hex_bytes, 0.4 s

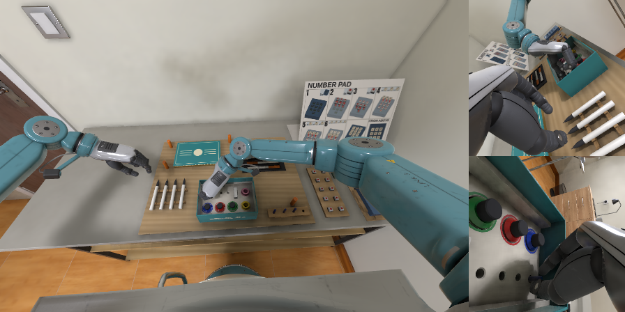R -99 538 265, -42 88 21, -53 -5 -85, 4, tips 15 33 125, 15 61 126, 6 43 71. L -298 440 286, 20 98 3, -97 20 -13, 17, tips 15 -25 125, 15 -70 125, 6 -43 74. Base. Camera 1392, 0 78 62, 100 0 0

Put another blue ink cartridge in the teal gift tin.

7098196017EA80C80AF278017E580080481680180080180F800800800800800800D2F800800800800800800800800800800800800
